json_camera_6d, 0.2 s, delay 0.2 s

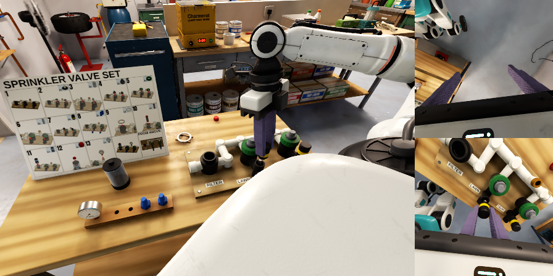R 153 25 498, 15 82 54, 70 -48 53, 29. L -494 274 -82, 0 74 67, -64 51 -57, 128. Base. Head -50 42. Camera 488, 0 -74 -67
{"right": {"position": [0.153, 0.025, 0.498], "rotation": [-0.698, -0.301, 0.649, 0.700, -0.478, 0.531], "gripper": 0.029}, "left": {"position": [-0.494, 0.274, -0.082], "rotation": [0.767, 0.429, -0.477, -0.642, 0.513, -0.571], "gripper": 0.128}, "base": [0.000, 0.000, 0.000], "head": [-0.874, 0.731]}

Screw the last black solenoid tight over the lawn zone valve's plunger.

{"right": {"position": [0.153, 0.027, 0.500], "rotation": [-0.712, -0.296, 0.636, 0.686, -0.483, 0.544], "gripper": 0.000}, "left": {"position": [-0.494, 0.274, -0.081], "rotation": [0.767, 0.429, -0.477, -0.642, 0.512, -0.571], "gripper": 0.128}, "base": [0.000, 0.000, 0.000], "head": [-0.872, 0.732]}
